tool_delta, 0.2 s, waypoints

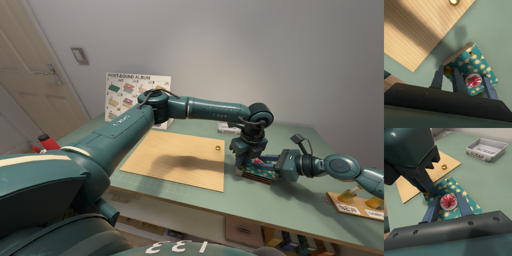R 258 394 322, -61 56 56, 68 0 74, 40. L 188 395 315, -1 100 0, 95 1 31, 21. Base. Head 29 36. Camera 452, 0 59 81, 100 0 0

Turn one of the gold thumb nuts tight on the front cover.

R500500500500500500490 L500500500500500554479 B500500500
